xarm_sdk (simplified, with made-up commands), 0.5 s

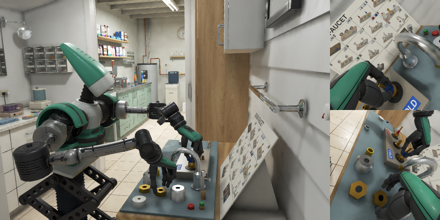R 508 -283 39, -2 0 -100, 39 92 -1, 48, tips 15 15 124, 23 79 125, 6 79 125, -10 40 66, -22 39 60. L 602 -102 84, 4 -1 -100, -94 34 -4, 8, tips 15 -31 125, 24 -54 127, 6 -55 125, -10 -42 56, -22 -41 51. Base. Camera 713 -1161 470, -20 96 -17, 98 20 -2
right.set_servo_cartesian([507.5, -283.5, 38.8, -179.5, -0.7, 156.9])
right.set_gripper_position(429)
right.move_thumb(15.2, 15.3, 124.3)
right.move_index(23.4, 78.8, 125.4)
right.move_middle(6.3, 78.9, 125.2)
right.move_ring(-9.7, 40.4, 66.3)
right.move_little(-21.5, 39.0, 60.1)
left.set_servo_cartesian([602.4, -102.3, 83.8, -177.4, 0.3, -110.1])
left.set_gripper_position(75)
left.move_thumb(15.1, -30.9, 124.6)
left.move_index(23.7, -54.2, 126.8)
left.move_middle(6.1, -54.5, 125.0)
left.move_ring(-9.9, -42.4, 56.0)
left.move_little(-21.7, -41.2, 51.0)
base.move(0.0, 0.0, 0.0)

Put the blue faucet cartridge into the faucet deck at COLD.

right.set_servo_cartesian([507.8, -283.1, 25.5, -179.5, -0.7, 156.9])
right.set_gripper_position(194)
right.move_thumb(15.3, 22.5, 124.3)
right.move_index(23.4, 69.1, 125.4)
right.move_middle(6.2, 69.1, 125.2)
right.move_ring(-9.7, 40.4, 65.5)
right.move_little(-21.4, 39.0, 60.2)
left.set_servo_cartesian([598.3, -85.4, 110.3, -177.7, 0.4, -110.0])
left.set_gripper_position(317)
left.move_thumb(14.9, -17.2, 123.6)
left.move_index(23.5, -73.4, 122.1)
left.move_middle(6.2, -72.3, 125.0)
left.move_ring(-9.9, -41.4, 60.0)
left.move_little(-21.7, -40.2, 54.0)
base.move(0.0, 0.1, 0.0)
